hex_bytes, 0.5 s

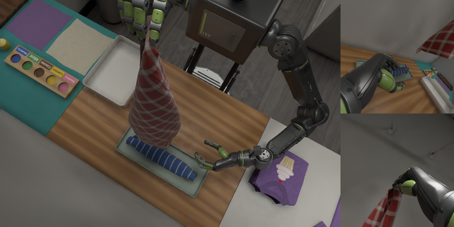R -17 266 197, -25 49 -84, -26 -87 -43, 0, tips 14 49 124, 22 54 127, 4 51 127, -12 47 122, -28 49 110. L 149 864 113, -75 28 60, 63 1 78, 46, tips 15 -16 125, 21 -77 125, 4 -78 125, -13 -77 122, -28 -80 109. Base. Camera 1820, 3 96 29, 100 -3 0

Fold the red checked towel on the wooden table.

7FC800801800800800FFF80080080080080080080080080080080080080080080094F51FB1FAA4951774839800800800800800800800800800800800800800800800800800800
